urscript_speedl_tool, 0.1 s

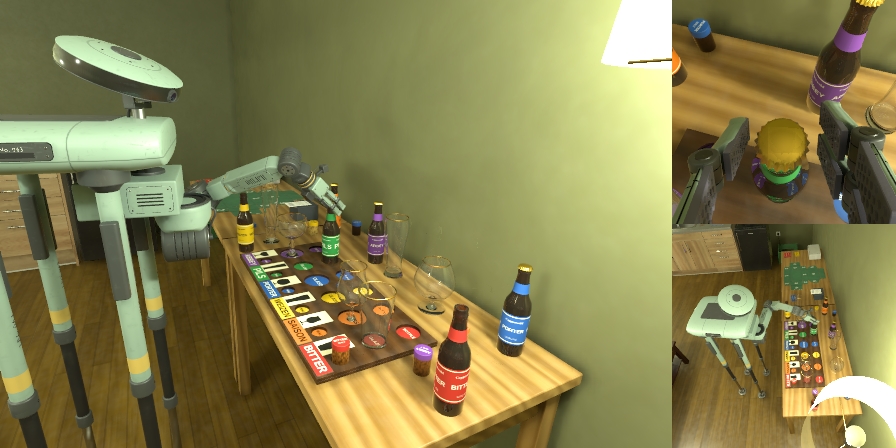R -1 382 1295, 55 70 45, 65 -3 -76, 52. Base. Camera 602, 1 33 95, 100 -2 0

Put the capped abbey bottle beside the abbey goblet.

speedl(in_tool([0.072, 0.006, -0.076, 0.02, -0.04, 0.02]), a=5)
rq_move(145)
set_base([0.000, 0.000, 0.00])
